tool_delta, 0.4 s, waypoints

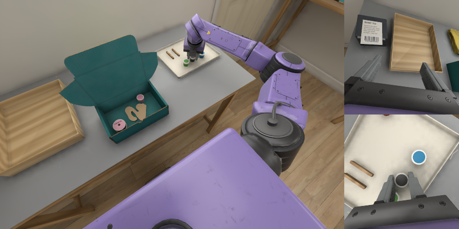R 112 518 635, 8 93 36, 98 0 -21, 33. L -565 376 33, -22 68 70, 88 -16 44, 94. Base. Camera 553, 0 88 47, 100 0 0

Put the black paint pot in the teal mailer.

R513501460500501500498 L500500500 B500500500
